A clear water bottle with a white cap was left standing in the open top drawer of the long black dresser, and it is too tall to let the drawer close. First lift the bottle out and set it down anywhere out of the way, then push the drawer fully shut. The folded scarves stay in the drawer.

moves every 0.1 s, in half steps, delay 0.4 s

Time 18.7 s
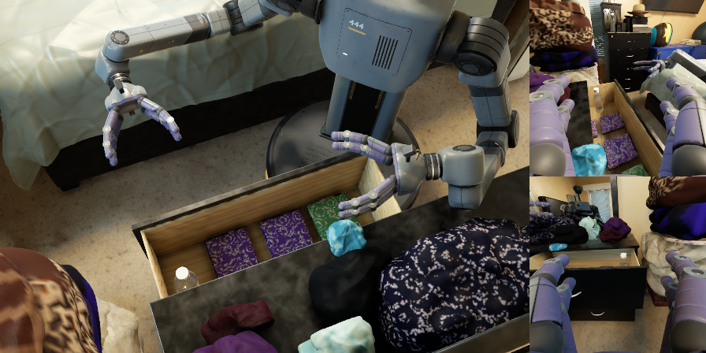C563 R427811430540507409408504460151t522413676i522587676m478587676r478413676e488827552 L547778392401514497497503600151t522588676i522412676m478412676r478588676e668834457

hold
R500496500 L500496500
R500486500e500488500 L500486500e500488500
R500474500e500472500 L500474500e501472502
R502462499e500462500 L500464500e501462502
R502454499e500460500 L500454500e500460496
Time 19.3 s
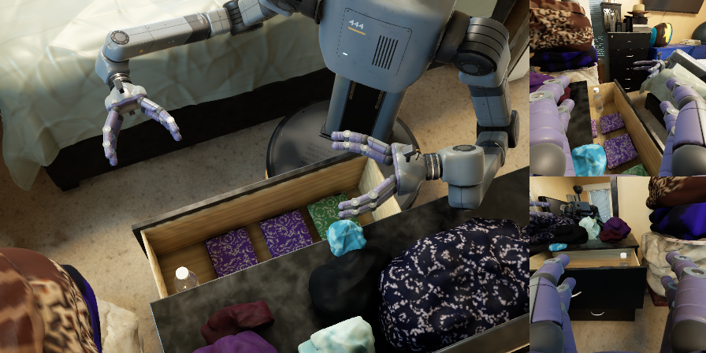C563 R427811430540507409408504460151t522413676i522587676m478587676r478413676e488826552 L547778392401514497497503600151t522588676i522412676m478412676r478588676e668834456

R500448500e498458501 L502448499e500458489
R500452500e498458501 L502454499e500458494
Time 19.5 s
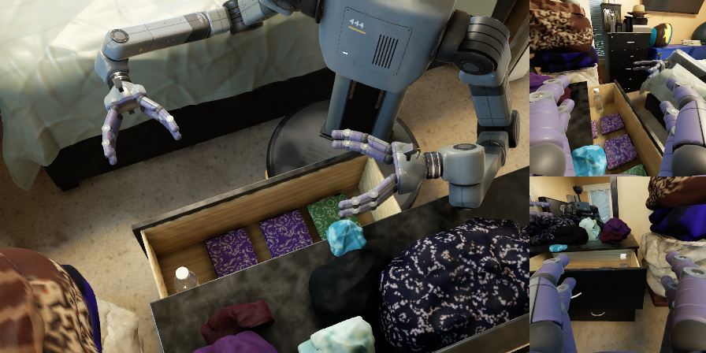C563 R427808430540507409408504460151t522413676i522587676m478587676r478413676e488824552 L547775392401514497497503600151t522588676i522412676m478412676r478588676e668831456

R500458500e500460500 L500460500e500460500
R500460500e500460500 L500460500e500460500
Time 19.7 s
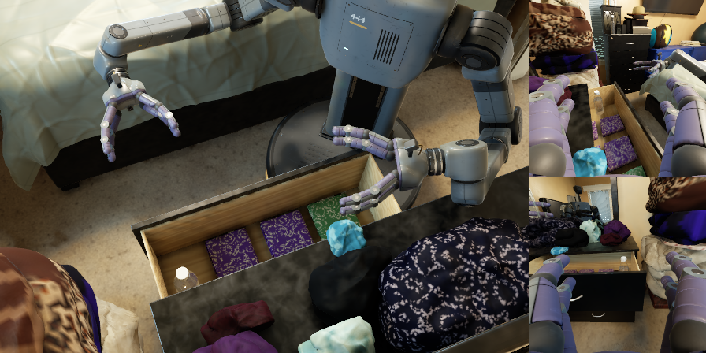C563 R427803430540507409408504460151t522413676i522587676m478587676r478413676e488819552 L547770392401514497497503600151t522588676i522412676m478412676r478588676e668827456

R500464500e502460499 L500462500e499460503
R500464500e502460499 L500462500e500460504
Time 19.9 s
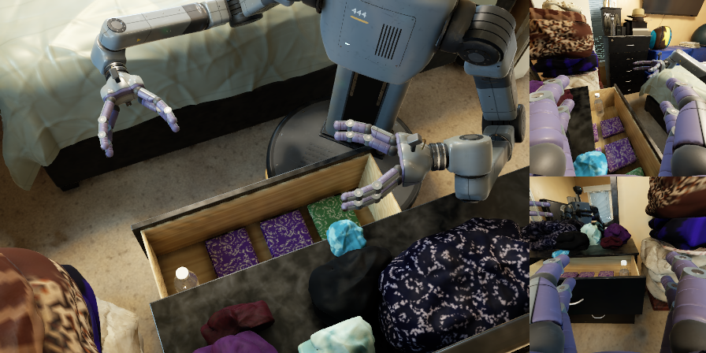C563 R427798430540507409408504460151t522413676i522587676m478587676r478413676e488814552 L547764392401514497497503600151t522588676i522412676m478412676r478588676e668822455

R500460500e500460500 L500460500e501460502
R500458500e500460500 L500460500e500460500
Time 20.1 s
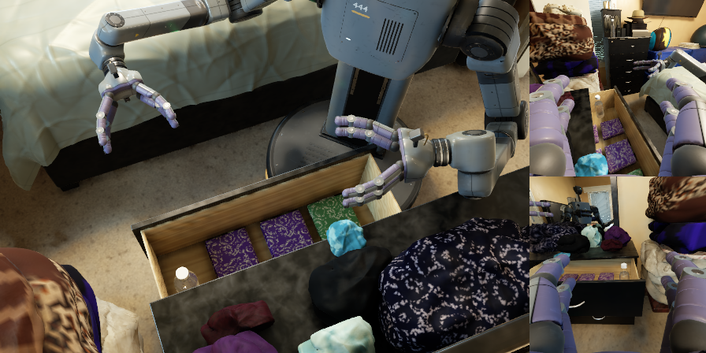C563 R427793430540507409408504460151t522413676i522587676m478587676r478413676e488810552 L547760392401514497497503600151t522588676i522412676m478412676r478588676e668818455

R500458500e500460500 L500458500e500460500
R500458500e500460500 L500458500e500458500
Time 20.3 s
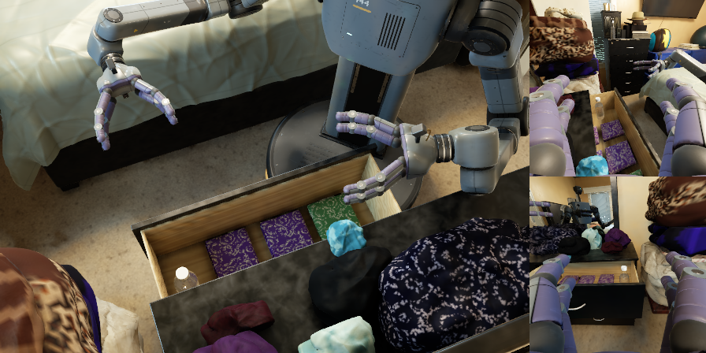C563 R427789430540507409408504460151t522413676i522587676m478587676r478413676e488806552 L547756392401514497497503600151t522588676i522412676m478412676r478588676e668813455

R501462502e501458502 L500462500e501458502
R501460502e501460502 L500460500e501460502
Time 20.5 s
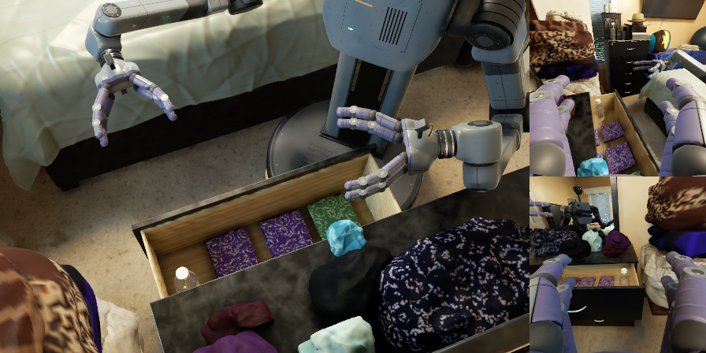C563 R427784430540507409408504460151t522413676i522587676m478587676r478413676e488801552 L547751392401514497497503600151t522588676i522412676m478412676r478588676e668809455

R500462500e502460499 L500462500e500460504
R500470500e504460498 L500470500e499460513
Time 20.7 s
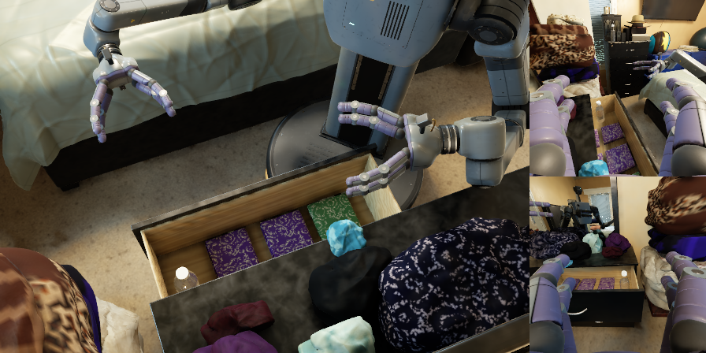C563 R427780430540507409408504460151t522413676i522587676m478587676r478413676e488797552 L547746392401514497497503600151t522588676i522412676m478412676r478588676e668804455

R500484500e502474499 L500484500e499474513
hold
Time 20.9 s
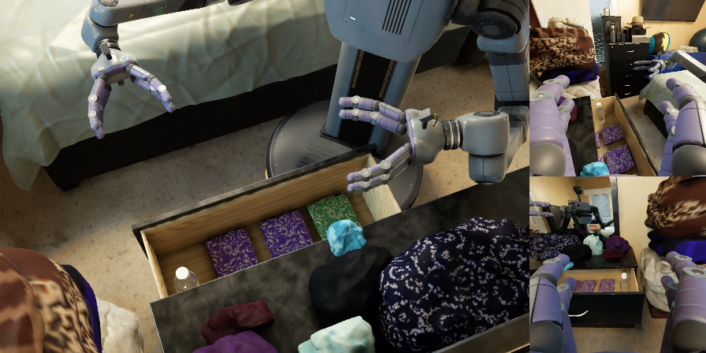C563 R427775430540507409408504460151t522413676i522587676m478587676r478413676e488792552 L547742392401514497497503600151t522588676i522412676m478412676r478588676e668800455

hold
hold
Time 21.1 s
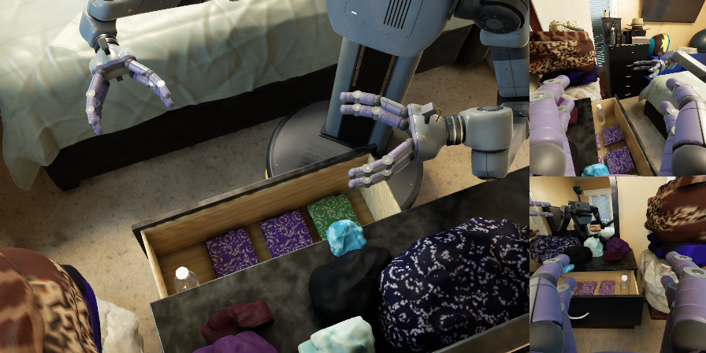C563 R427772430540507409408504460151t522413676i522587676m478587676r478413676e488788552 L547739392401514497497503600151t522588676i522412676m478412676r478588676e668795456

hold
hold
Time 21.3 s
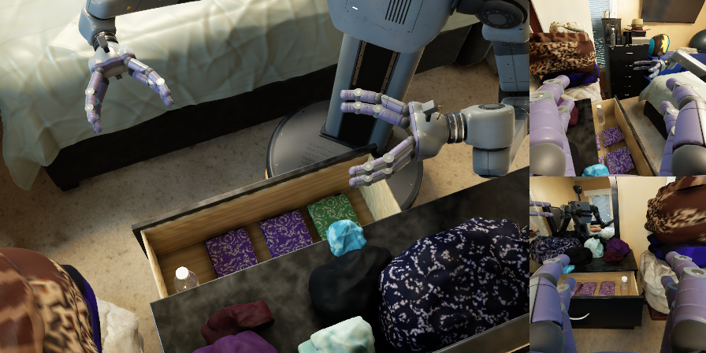C563 R427772430540507409408504460151t522413676i522587676m478587676r478413676e488786552 L547738392401514497497503600151t522588676i522412676m478412676r478588676e668794457

L483514496502494495500t500492500i500508500m500508500r500492500
L461534490506488489500t500488500i500512500m500512500r500488500
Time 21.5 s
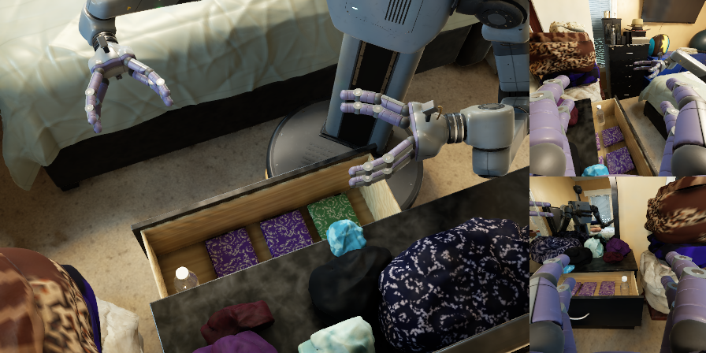C563 R427772430540507409408504460151t522413676i522587676m478587676r478413676e488787552 L547738392401514497497503600151t522588676i522412676m478412676r478588676e668794457

L439550484510484483500t500489500i500512500m500512500r500488500
L427562481510480478500t500492500i500511500m500511500r500489500e485500448
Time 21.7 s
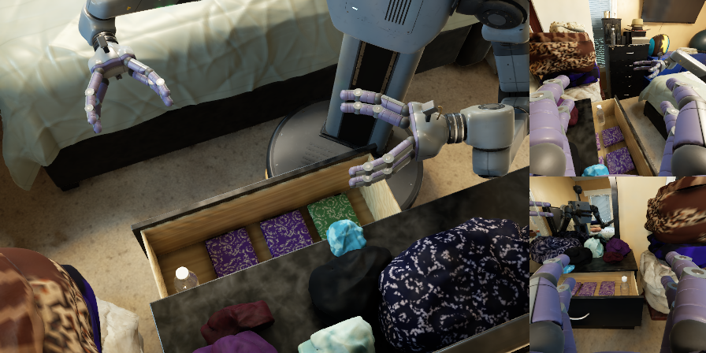C563 R427771430540507409408504460151t522413676i522587676m478587676r478413676e488787552 L547738392401514497497503600151t522588676i522412676m478412676r478588676e668794457

L422568478512476476500t500494500i500511500m500511500r500489500e466506445
L420568479512476476500t500495500i500511500m500511500r500489500e449510445
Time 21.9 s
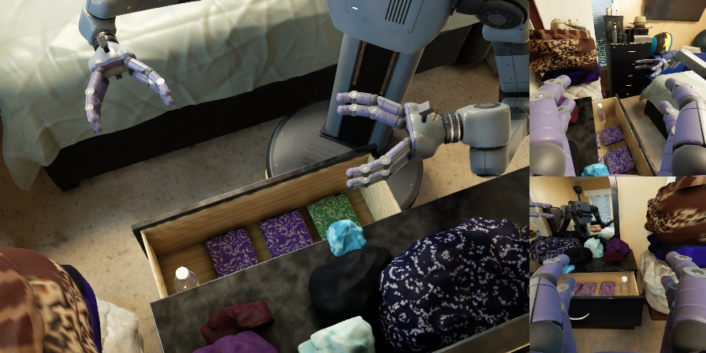C563 R427771430540507409408504460151t522413676i522587676m478587676r478413676e488787552 L543742391402518493493501600141t522580676i522420676m478420676r478580676e668794455

L420568479512476476500t500494500i500511500m500511500r500489500e433514448
L420568479513476475500t500493500i500511500m500511500r500489500e419516456
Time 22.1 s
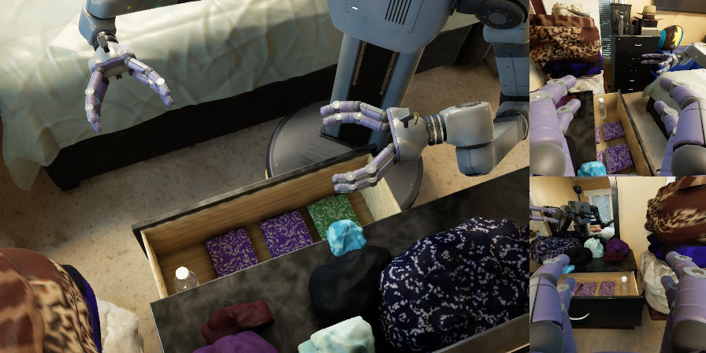C563 R427771430540507409408504460151t522413676i522587676m478587676r478413676e488787552 L535749388404526487486497599129t522575676i522426676m478426676r478574676e667794449

L420568479513476475500t500492500i500511500m500511500r500489500e408514462
L420566479512478476500t500492500i500512500m500512500r500488500e402510467
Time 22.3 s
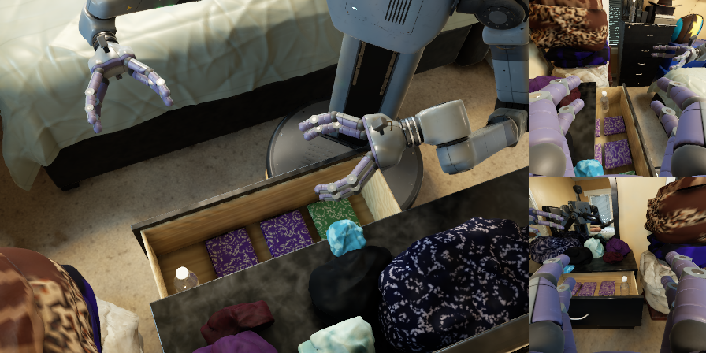C563 R427771430540507409408504460151t522413676i522587676m478587676r478413676e488787552 L526757385409535480476495597118t522571676i522433676m478433676r478567676e661795443

L418568480512478476500t500491500i500505500m500505500r500495500e399506471
L418568480513476475500t500491500i500505500m500505500r500495500e398498469
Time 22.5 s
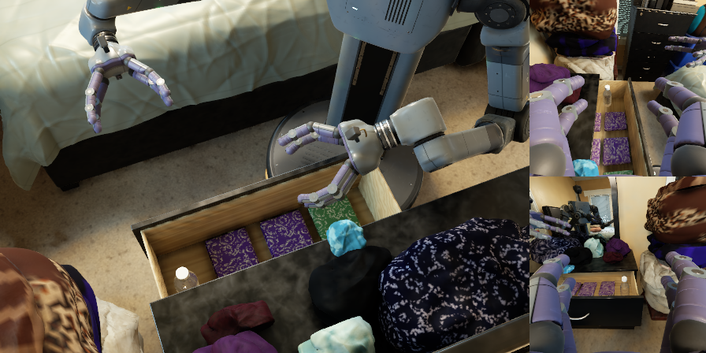C563 R427771430540507409408504460151t522413676i522587676m478587676r478413676e488787552 L518765383414544474467492594108t522567676i522440676m478440676r478560676e653796438

L418568480513476475500t500491500i500503500m500503500r500497500e412480446
L416568481512476476500t500502500i500502500m500502500r500498500e425460419
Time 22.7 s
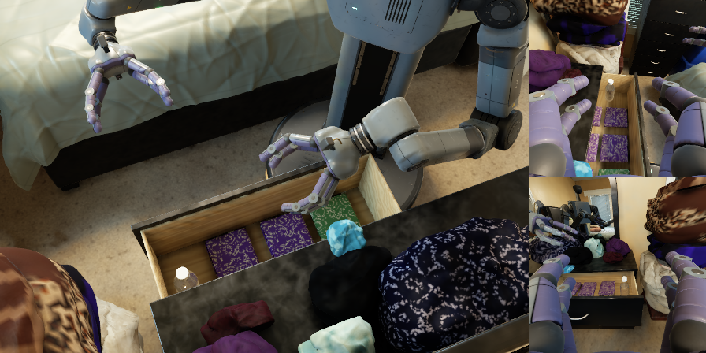C563 R427771430540507409408504460151t522413676i522587676m478587676r478413676e488787552 L509773380421553469459491591096t522562676i522446676m478446676r478554676e642798435

L417568478512476476500t500495500i500514499m500514499r500486499e426448410
L418568476512478478500t500497500i500501500m500501500r500499500e416442422
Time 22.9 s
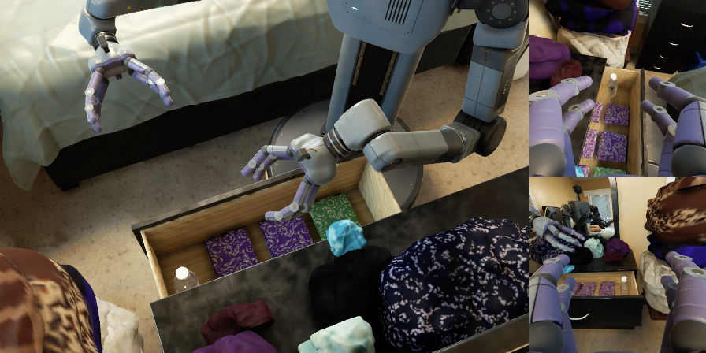C563 R427771430540507409408504460151t522413676i522587676m478587676r478413676e488787552 L500781378429562465450491586088t522556676i522449676m478449676r478551676e631798431

L418570476514478477500e407436437
L420572479514478477500t500497499e401432450
